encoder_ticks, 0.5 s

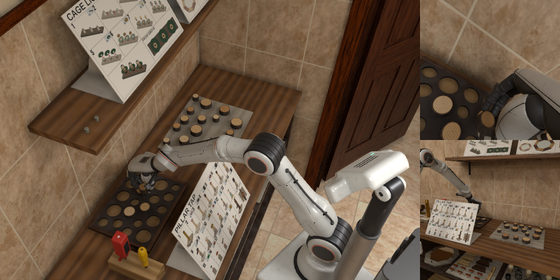R joints -17 38 90 -15 15 10, 763 222 94, 3 -1 -100, 97 24 3, 29, tips 21 40 177, 34 89 178, 9 91 177, -15 61 80, -31 60 72. Torso joints 536. Base. Camera -177 746 1523, 49 -46 -74, -68 -73 1
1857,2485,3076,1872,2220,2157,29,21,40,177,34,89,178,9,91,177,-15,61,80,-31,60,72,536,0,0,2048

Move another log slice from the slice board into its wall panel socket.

1792,2542,2985,2297,2286,1580,14,22,52,174,32,82,176,9,87,176,-15,62,79,-30,59,73,536,0,0,2048
